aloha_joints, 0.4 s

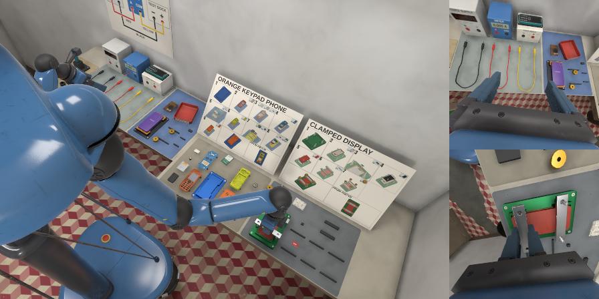R joints 50 19 85 -2 -102 40, 379 -587 864, 0 -5 -100, 100 -1 0, 19. L joints 29 -5 138 22 -98 154, 452 328 1029, 64 -7 -77, -11 -99 0, 94. Torso joints 713. Base. Camera -91 -599 1879, 54 27 -80, 54 -84 8
[0.513, -0.091, 2.404, 0.390, -1.703, 2.695, 1.00, 0.876, 0.327, 1.491, -0.035, -1.782, 0.694, 0.21, 0.713, 0.000, 0.000, 0.000]

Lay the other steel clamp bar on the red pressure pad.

[0.514, -0.091, 2.404, 0.391, -1.703, 2.694, 1.00, 0.875, 0.321, 1.450, -0.036, -1.734, 0.697, 0.32, 0.713, 0.000, 0.000, 0.000]
